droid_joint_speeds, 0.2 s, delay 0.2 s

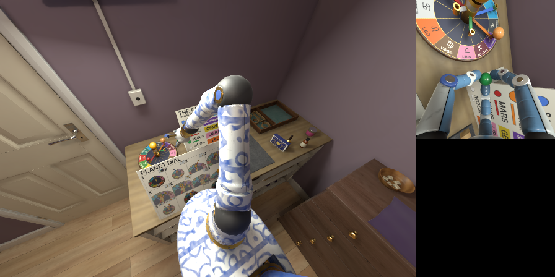R joints 33 33 30 121 -12 0 43, 578 -7 150, 53 18 -83, 66 -70 27, 20, tips 0 -18 146, 16 9 146, -15 9 146. Torso joints 588. Base. Camera 7 113 808, 56 -33 -76, -50 -87 0

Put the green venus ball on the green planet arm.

[-0.34, 0.18, -0.04, -0.18, -0.02, -0.08, -0.08, 0.97, 0.000, 0.000, 0.000, 0.000, 0.000, 0.000, 0.000, 0.000, 0.000, 0.000, 0.000, 0.000, 0.00]
